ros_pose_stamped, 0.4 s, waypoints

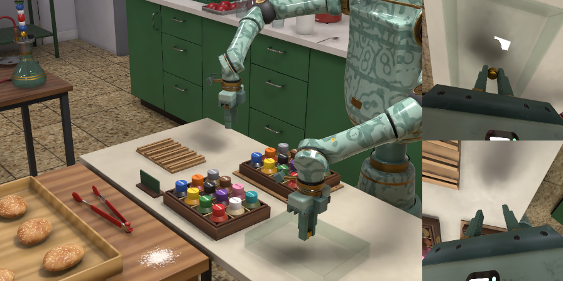R 477 -237 115, -1 -1 -100, -67 -75 1, 43. L 502 403 71, 0 0 -100, -91 -42 0, 21. Base. Camera 1131 1586 916, -28 -87 -41, -95 31 0
right_pose: {position: {x: 0.4768, y: -0.2367, z: 0.1146}, orientation: {x: 0.934, y: -0.356, z: -0.002, w: 0.003}}
right_gripper: {position: 0.0426}
left_pose: {position: {x: 0.5024, y: 0.4032, z: 0.0711}, orientation: {x: -0.843, y: 0.539, z: 0.001, w: 0.002}}
left_gripper: {position: 0.0209}
base: {forward: 0.0000, left: 0.0000, turn_left: 0.000}

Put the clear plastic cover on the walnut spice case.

right_pose: {position: {x: 0.4763, y: -0.2369, z: 0.1149}, orientation: {x: 0.934, y: -0.356, z: -0.001, w: 0.003}}
left_pose: {position: {x: 0.4910, y: 0.3701, z: 0.1430}, orientation: {x: -0.841, y: 0.540, z: 0.000, w: 0.000}}
left_gripper: {position: 0.0110}
